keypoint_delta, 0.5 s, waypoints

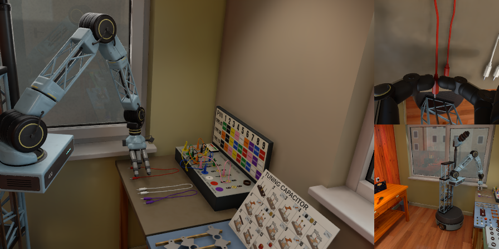R -199 822 1501, 7 98 -16, 41 -18 -89, 5, tips 0 -16 158, 30 118 163, 0 12 160, -30 113 166. Base. Camera 1631, 3 35 94, 100 -8 0

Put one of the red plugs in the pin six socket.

R518493488493500509488504517t500507496i500498502m500488493r500495504 B500500500
